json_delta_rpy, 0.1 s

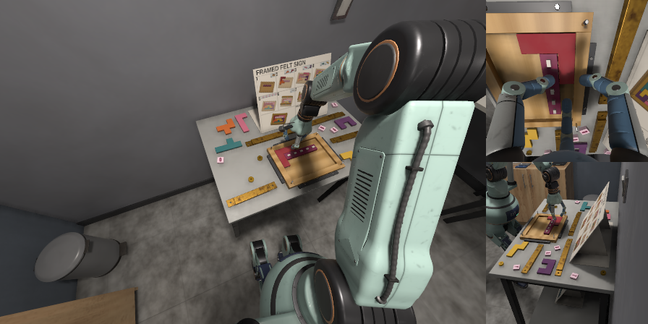R 483 -95 75, 2 2 -100, 95 -30 1, 45, tips 0 -30 146, 27 15 147, -26 15 146. Base. Camera 44 200 656, 52 -7 -85, -14 -99 0

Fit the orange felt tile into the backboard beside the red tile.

{"arm": {"position": {"x": -0.2, "y": -0.4, "z": 0.8}}}
